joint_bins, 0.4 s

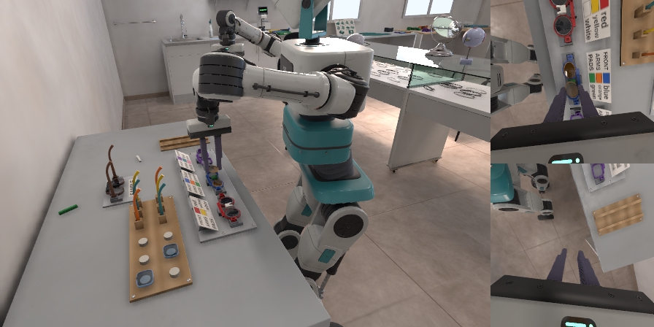R joints 101 82 -71 122 -72 114 -33, 319 -370 220, 0 0 -100, 97 -23 0, 28. L joints 107 23 -111 110 -80 72 9, 390 64 61, 0 1 -100, 96 29 0, 31. Torso joints 367. Base. Camera 318 915 534, -4 -88 -48, -100 6 -3

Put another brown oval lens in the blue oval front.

128 128 128 128 128 128 128 56 122 117 127 119 125 125 131 58 128 128 128 128
